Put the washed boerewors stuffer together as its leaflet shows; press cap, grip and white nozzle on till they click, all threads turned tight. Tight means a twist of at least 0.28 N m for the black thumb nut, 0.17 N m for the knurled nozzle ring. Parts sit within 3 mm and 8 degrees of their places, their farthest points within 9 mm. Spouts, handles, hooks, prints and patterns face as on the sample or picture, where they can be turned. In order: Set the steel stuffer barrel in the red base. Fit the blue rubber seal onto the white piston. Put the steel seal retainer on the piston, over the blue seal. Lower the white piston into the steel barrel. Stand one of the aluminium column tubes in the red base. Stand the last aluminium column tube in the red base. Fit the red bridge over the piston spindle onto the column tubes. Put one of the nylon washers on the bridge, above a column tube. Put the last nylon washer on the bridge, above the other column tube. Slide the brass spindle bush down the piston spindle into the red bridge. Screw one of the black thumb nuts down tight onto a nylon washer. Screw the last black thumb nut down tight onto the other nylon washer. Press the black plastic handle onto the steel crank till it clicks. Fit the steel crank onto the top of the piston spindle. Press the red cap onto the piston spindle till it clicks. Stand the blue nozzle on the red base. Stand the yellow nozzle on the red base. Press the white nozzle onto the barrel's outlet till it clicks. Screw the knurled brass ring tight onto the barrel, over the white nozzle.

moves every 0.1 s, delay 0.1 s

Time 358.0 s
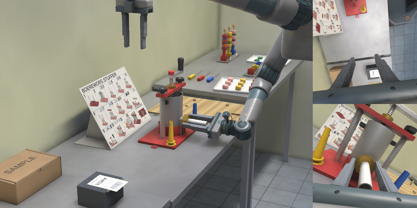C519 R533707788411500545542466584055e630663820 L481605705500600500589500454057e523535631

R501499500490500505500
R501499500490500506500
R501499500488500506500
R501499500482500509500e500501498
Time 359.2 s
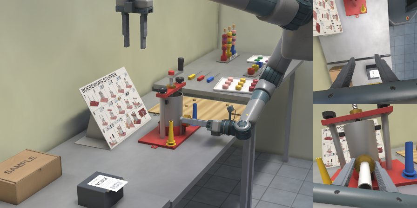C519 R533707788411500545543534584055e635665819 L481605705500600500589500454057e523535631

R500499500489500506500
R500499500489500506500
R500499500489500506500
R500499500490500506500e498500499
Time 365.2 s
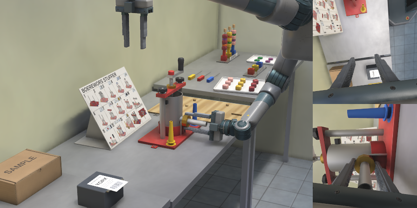C519 R533707788411501546493599485055e642668815 L481605705500600500589500454057e523535631

hold
R501499501
R502499501500499500500
R502499501500498500500
R502499502
R502499502500497500500
hold
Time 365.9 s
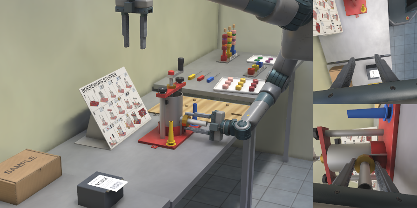C519 R533707788411501545493599485055e642668815 L481605705500600500589500454057e523535631

hold
hold
hold
R501499501500499500511
hold
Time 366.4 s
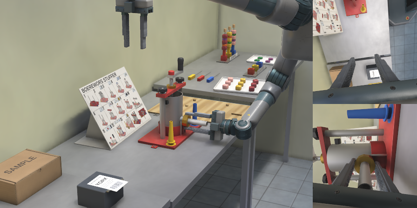C519 R533707789410501544493599484055e642668817 L481605705500600500589500454057e523535631

hold
hold
hold
hold
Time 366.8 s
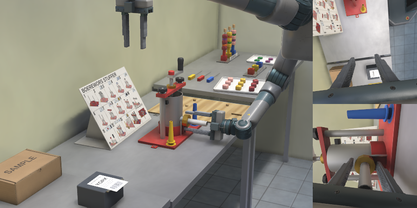C519 R533707789410501543493599484066e642667817 L481605705500600500589500454057e523535631

hold
hold
R501500500
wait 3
R506499499
R511499496
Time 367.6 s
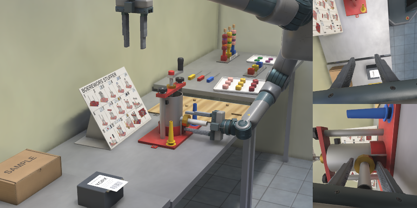C519 R533708789410501543493599484066e642667817 L481605705500600500589500454057e523535631

R521499491
R529499486
R536500483
R540499482e520505496
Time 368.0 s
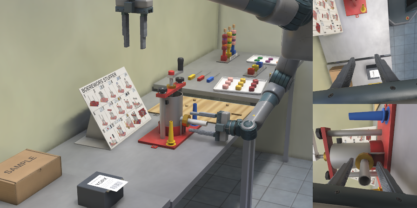C519 R539708785410501543494599484066e646668817 L481605705500600500589500454057e523535631

R541499481e520504495
R541499482e520504494
R540500481e522504493
R538499483e520504493
